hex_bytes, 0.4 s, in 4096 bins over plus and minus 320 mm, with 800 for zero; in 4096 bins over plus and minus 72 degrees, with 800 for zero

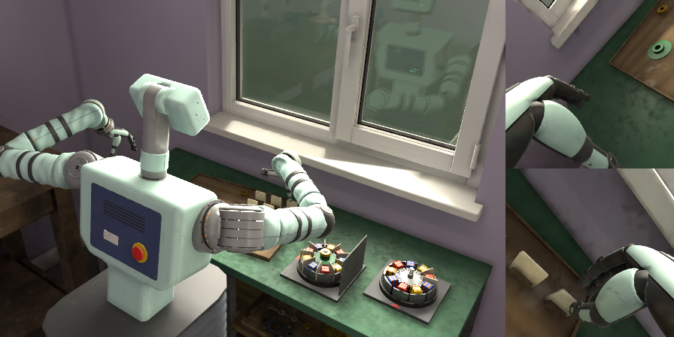R 150 944 1498, 0 100 0, 47 0 88, 18, tips 13 24 104, 20 54 105, 5 54 105. L -430 813 1550, 0 100 0, -58 0 -82, 81, tips 13 10 103, 18 -89 104, 3 -90 105. Base. Camera 1782, 1 49 87, 100 -1 0

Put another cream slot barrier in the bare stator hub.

7FF7FF86B800800800EC080382F7FA7FD7DE7FD8007E57FD800800800800800800000800800800800800800800800800800800800
